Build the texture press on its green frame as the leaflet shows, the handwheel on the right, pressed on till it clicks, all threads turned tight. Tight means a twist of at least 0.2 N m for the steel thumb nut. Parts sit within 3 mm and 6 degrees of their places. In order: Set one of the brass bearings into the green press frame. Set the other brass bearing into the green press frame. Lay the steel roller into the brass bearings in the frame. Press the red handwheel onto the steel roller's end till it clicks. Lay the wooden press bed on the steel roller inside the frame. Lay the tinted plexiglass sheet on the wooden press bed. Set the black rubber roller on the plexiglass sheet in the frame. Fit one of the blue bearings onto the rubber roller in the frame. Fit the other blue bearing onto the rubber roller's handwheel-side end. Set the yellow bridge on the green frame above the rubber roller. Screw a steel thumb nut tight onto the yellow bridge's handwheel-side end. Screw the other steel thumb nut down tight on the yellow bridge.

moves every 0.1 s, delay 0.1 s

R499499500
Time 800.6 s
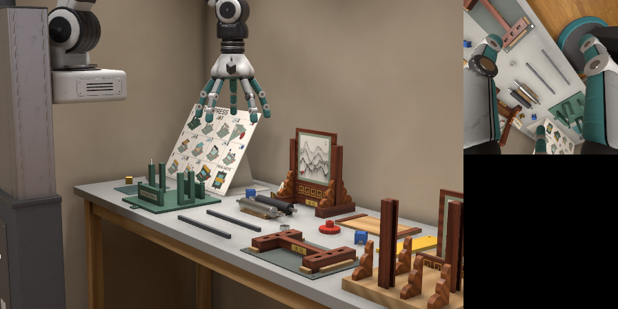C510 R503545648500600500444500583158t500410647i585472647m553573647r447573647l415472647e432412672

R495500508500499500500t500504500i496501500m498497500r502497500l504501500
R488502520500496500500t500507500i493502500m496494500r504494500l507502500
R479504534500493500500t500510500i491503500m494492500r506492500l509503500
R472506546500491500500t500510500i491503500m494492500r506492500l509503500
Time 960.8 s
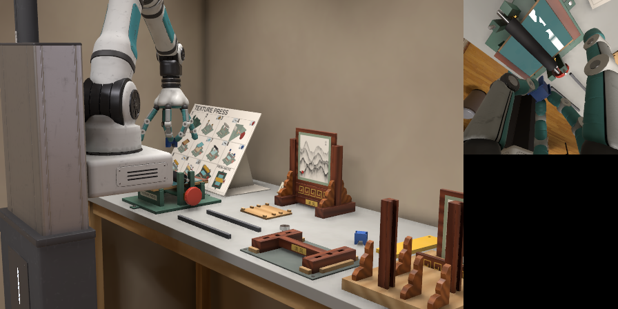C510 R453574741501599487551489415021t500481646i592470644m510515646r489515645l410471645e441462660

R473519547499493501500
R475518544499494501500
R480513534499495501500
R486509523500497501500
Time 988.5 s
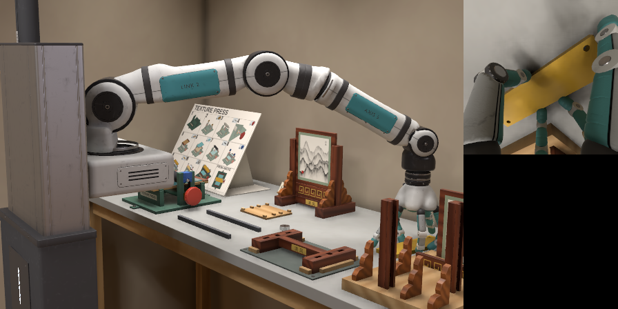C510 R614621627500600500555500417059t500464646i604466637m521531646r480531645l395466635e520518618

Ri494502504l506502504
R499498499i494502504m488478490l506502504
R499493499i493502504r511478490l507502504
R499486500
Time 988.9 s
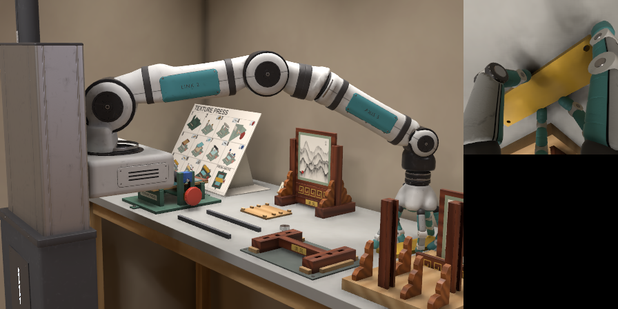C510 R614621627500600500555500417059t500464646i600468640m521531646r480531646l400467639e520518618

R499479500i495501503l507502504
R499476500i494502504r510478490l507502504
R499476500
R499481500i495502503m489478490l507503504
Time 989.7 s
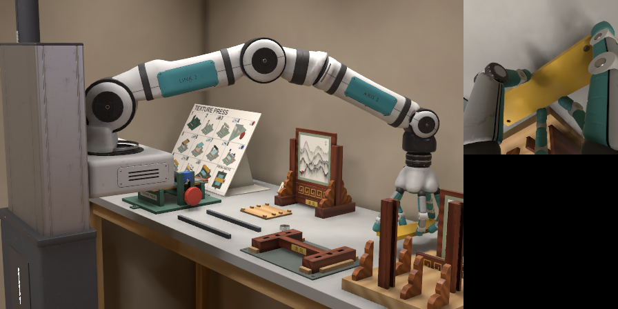C510 R614610627500600500555500417059t500463646i600468640m521531646r479531646l403468641e519510618

R478485515500493500500i494502504m490477490r509477490
R469478522500491500500
R465476525499490500500
R464474527500489500500i496501503
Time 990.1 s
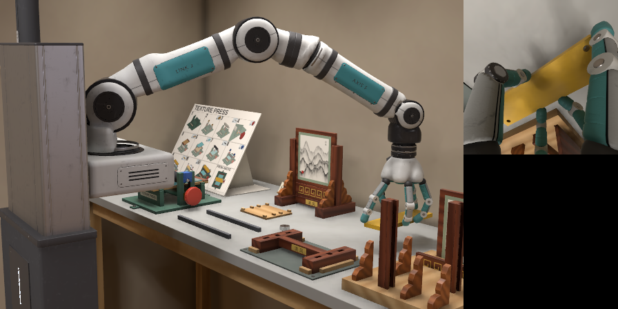C510 R604604634500600500564500423059t500463646i599468640m521531646r479531646l403468641e514499620

R463475526500488500500
R463475525500489500500i498501501
R463475526500489501500i499500500m490477490
R464475526500489501500
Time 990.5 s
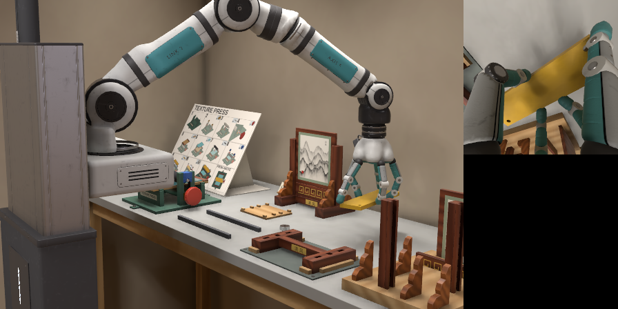C510 R589594646501600500576499435059t500463646i599468640m521531646r479531646l403468641e503482625

R464476526500489501500
R463476526500489501500m491477490r508476490
R463477526500489501500
R462479526500488501500
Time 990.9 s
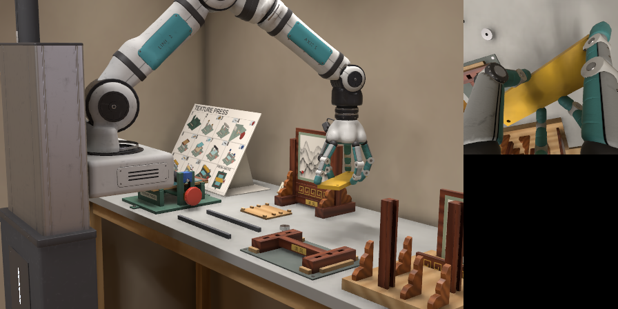C510 R573585657500600499586499448059t500463646i599468640m522531646r479531646l403468641e492471629

R462482527500488501500
R461484527500489500500
R461486527500489500500
R460488528500488501500
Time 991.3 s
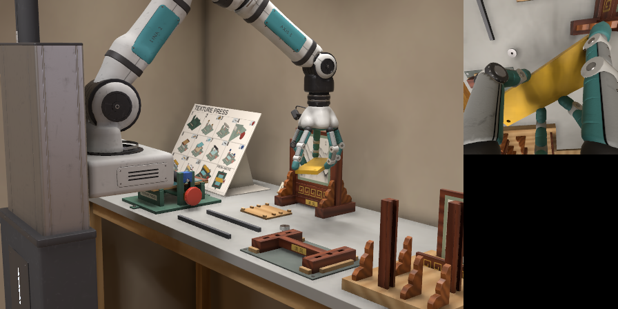C510 R557578669501600499593499464059t500463646i599468640m522530646r479531646l403468641e480462631

R460491528500488501500
R460494528500489501500
R460495528500489501500
R460497528500489501500m492477490r507476490
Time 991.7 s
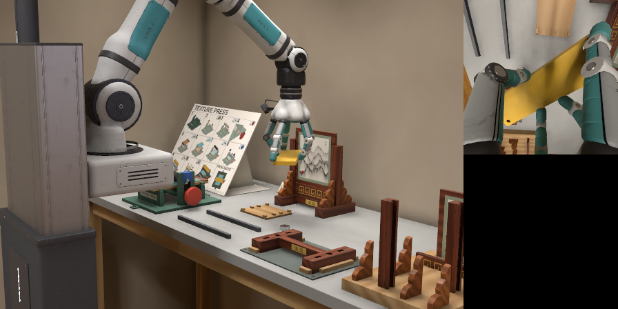C510 R540575682500600498598500481059t500463646i599468640m522530646r479531645l403468641e470458634

R460498528501489501500
R459499528501489501500
R459500528500489501500
R460500528500489500500
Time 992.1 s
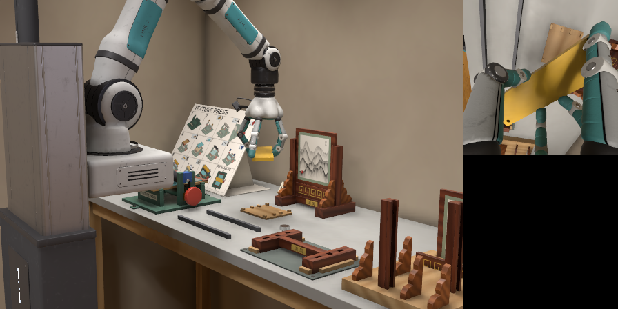C510 R522575695500600498600500497059t500463646i599468641m522530645r479530645l404468641e463455637

R460501528501489500500
R460502528501489501500
R460503528500488501500
R460503528500488501500t500530485m493477491r506476491
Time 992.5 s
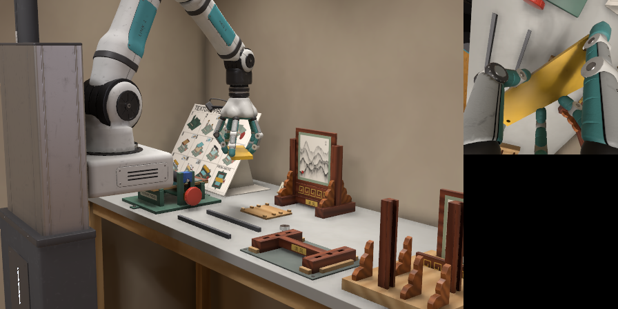C510 R505576708500600498599500514059t500463646i599468641m522530645r479530645l404468641e457455641

R460504527500489501500
R461505527501489501500
R461506527501489501500
R460505528500489501500
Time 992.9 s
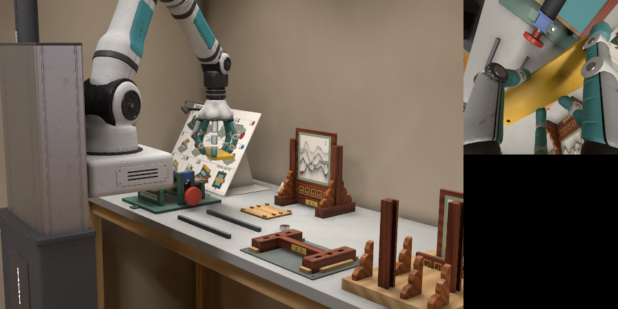C510 R488579721500600498595501531059t500463646i599468641m522530645r478530646l404468641e453456647

R460505528500489501500
R460506527501489501500
R460506527501489500500
R460506527500489500500
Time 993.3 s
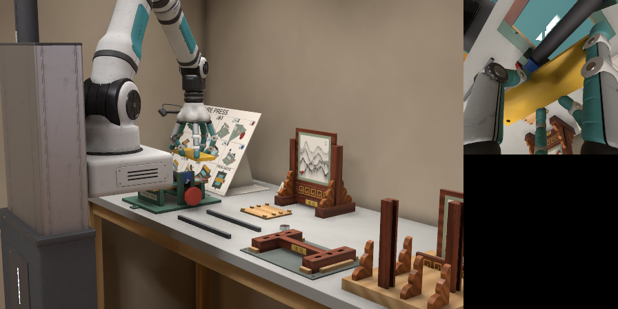C510 R471582733499600498589502546059t500463646i599468641m522530645r478530646l404468641e448460654

R462506527500489501500
R469504522501491501500
R477502515501493501500
R487500507
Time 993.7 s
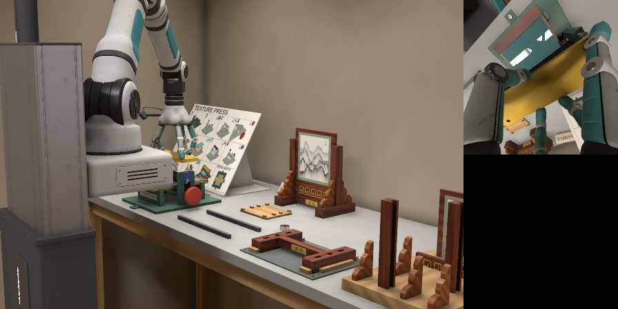C510 R456585745499600497581502559059t500463646i599468640m522530645r478530646l404468641e443464663

Rm494477491l506503503
R500498499
hold
hold
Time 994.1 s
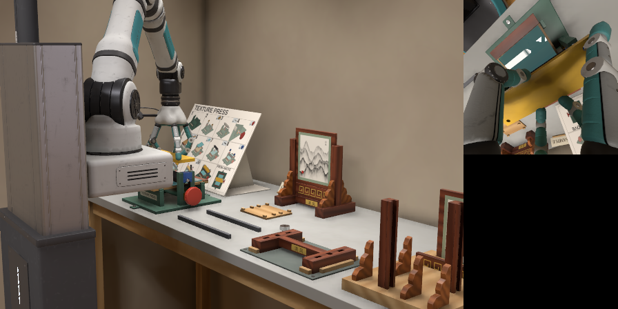C510 R454586746499600498580502560059t500463646i599468640m522530645r479530646l405469642e442465664

hold
R500498498
R501498497r505476490l505502503
hold
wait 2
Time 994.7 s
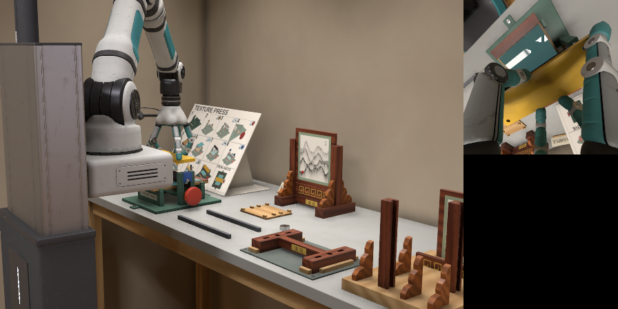C510 R455586746499600498580502560059t500463646i599468641m522530645r478530646l405469642e442465664

R500500499500499500500
R500502499499499500500m495477492r505476491
R500503499
R499504498t500509497i503499498m486491495r514493496l503501502
R500503498t500503502m487497497r513498498
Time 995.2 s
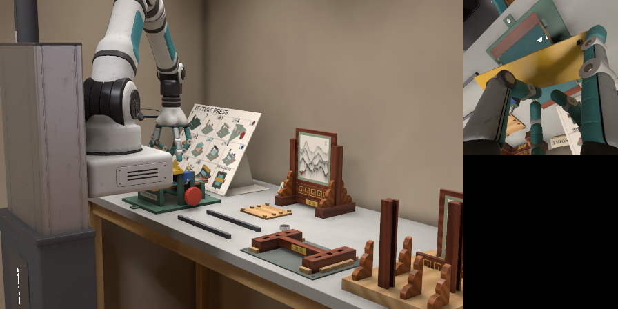C510 R455587746499600497579503561018t500491633i595469643m518510639r482509638l409470644e443466665

Rt500479514i518494486m503515509r497516509l478493485
R500500499t500482513m507513510r493513510
Rt500490508m505508507r495507507
Rt500504502m499500502
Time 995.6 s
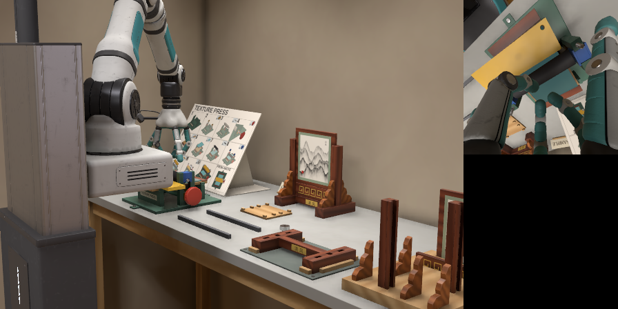C510 R455588746499600497579503561033t500476646i609464632m515519646r485520646l392465633e443466665

R500498498t500474505m497497501r503497501
Rt500447500m497496500r503497500
Rt500456498m497496500r503496500
Rt500481496m497495500r503495500
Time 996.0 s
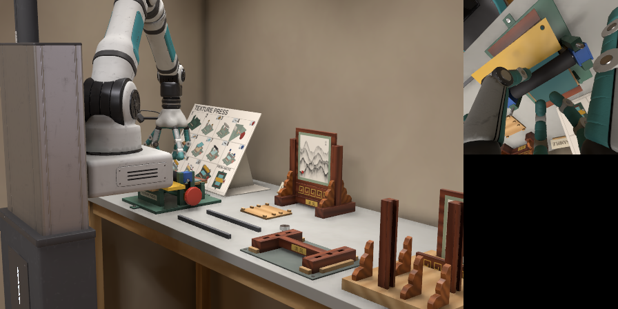C510 R455588746499600497579503561045t500452651i613463629m512517647r487518647l388464630e443466665

Rt500502498m497496500r503496500
Rt500508499m497495500r503496500
Rt500507500m497495500r503495500
Rt500505500m497495500r503495500
